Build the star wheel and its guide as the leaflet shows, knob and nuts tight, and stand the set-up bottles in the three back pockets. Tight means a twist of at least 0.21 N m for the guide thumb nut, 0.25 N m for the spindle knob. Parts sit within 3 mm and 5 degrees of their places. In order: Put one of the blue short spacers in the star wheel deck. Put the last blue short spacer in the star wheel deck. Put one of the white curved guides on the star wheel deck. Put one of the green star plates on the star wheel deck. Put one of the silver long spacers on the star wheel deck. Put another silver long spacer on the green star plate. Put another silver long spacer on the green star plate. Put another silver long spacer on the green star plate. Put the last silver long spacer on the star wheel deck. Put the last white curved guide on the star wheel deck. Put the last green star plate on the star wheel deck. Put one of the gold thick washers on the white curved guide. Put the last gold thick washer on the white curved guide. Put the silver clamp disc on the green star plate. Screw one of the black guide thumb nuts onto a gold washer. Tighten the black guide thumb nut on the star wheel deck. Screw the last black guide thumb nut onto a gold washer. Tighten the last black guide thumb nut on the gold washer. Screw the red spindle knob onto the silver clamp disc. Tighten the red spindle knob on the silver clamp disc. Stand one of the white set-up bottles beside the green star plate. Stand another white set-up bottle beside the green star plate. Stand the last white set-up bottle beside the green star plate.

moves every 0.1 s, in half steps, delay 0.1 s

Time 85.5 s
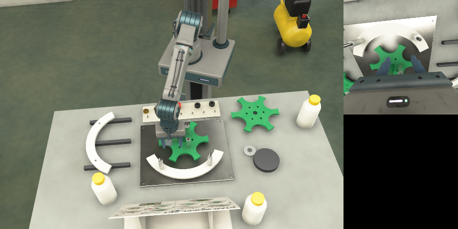C552 R477787429500600499400500495057e502697508

R400520528
R400520528
R400520528
R400522528
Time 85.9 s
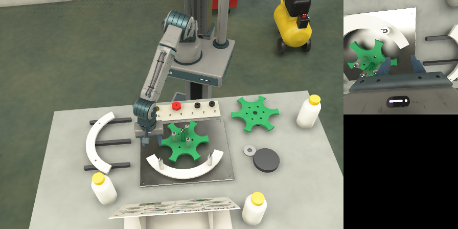C552 R455792435500600499400500495057e491698509

R400522528
R399520527e452520495
R399520527
R400522528
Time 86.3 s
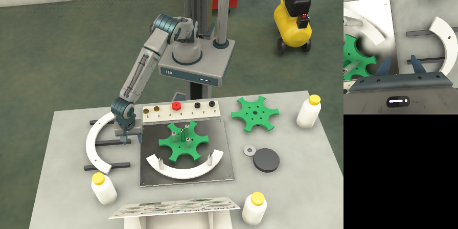C552 R436796440500600499400500495057e482701508

R399522530
R400522528
R401522527
R400522528
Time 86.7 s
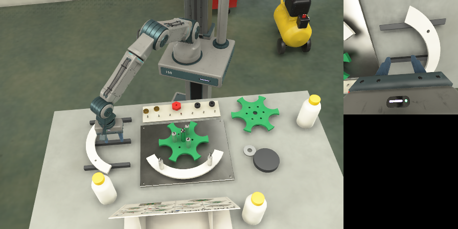C552 R415801446500600500400500495057e470707508

R397524528
R401524527
R415522524
R434520519
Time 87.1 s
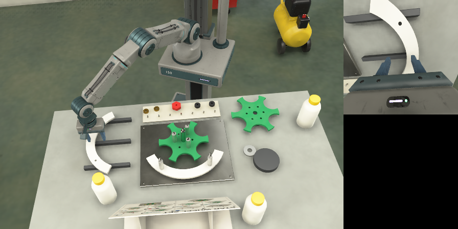C552 R393806452500600500400500495057e456717509

R458514512
R479510505
R493504502
hold
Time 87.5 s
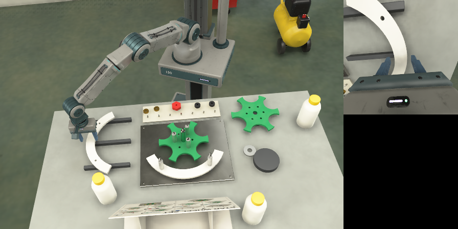C552 R385808454500600500400500495057e449723511

hold
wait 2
R500512500
R500524500
R501528499
